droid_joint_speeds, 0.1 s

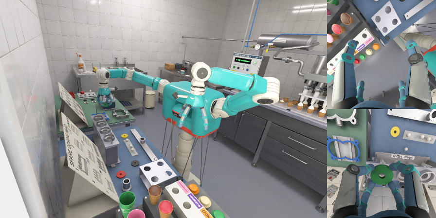R joints 90 74 -73 85 103 -95 -12, 508 -382 270, 0 1 -100, 73 69 1, 48, tips 0 -30 123, 31 0 123, 0 31 123, -30 0 123. L joints 138 81 -107 102 -52 98 -47, 390 321 419, 0 0 -100, 0 -100 0, 126, tips 0 73 123, 73 0 123, 0 -73 123, -73 0 123. Torso joints 401. Base. Camera 918 712 736, -61 -68 -39, -76 64 8

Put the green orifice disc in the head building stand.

[0.15, -0.45, -0.13, -0.83, -0.09, -0.05, -0.06, 0.74, 0.000, 0.000, 0.000, 0.000, 0.000, 0.000, 0.000, 0.000, 0.000, 0.000, 0.000, 0.000, 0.01, 0.00, 0.00, 0.00, 0.00, 0.01, 0.01, 0.00, 0.000, 0.000, 0.000, 0.000, 0.000, 0.000, 0.000, 0.000, 0.000, 0.000, 0.000, 0.000, -0.003, 0.000, 0.000, 0.00]
